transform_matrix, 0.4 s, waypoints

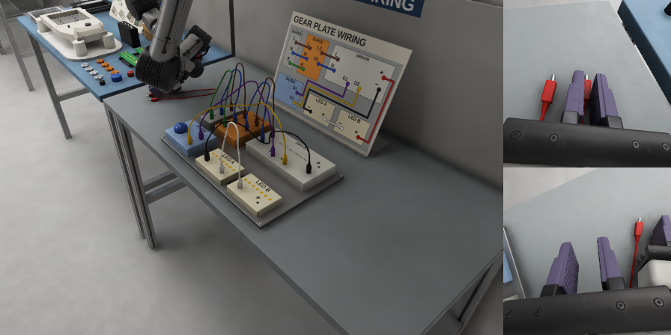R 20 36 112, -68 15 -72, 22 98 0, 26. L 17 168 26, -81 38 -46, 42 91 0, 11. Base. Camera -531 -1132 714, 48 62 -62, 78 -62 -1
right matrix: -0.702 0.221 -0.678 0.020 0.158 0.975 0.154 0.036 0.695 0.002 -0.719 0.112; gripper: 0.026
left matrix: -0.412 0.423 -0.807 0.017 0.193 0.906 0.376 0.168 0.890 -0.001 -0.456 0.026; gripper: 0.011
base: 0.000 0.000 0.000

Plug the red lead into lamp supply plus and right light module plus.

left matrix: -0.403 0.472 -0.784 0.025 0.262 0.880 0.396 0.179 0.877 -0.046 -0.478 0.043; gripper: 0.000
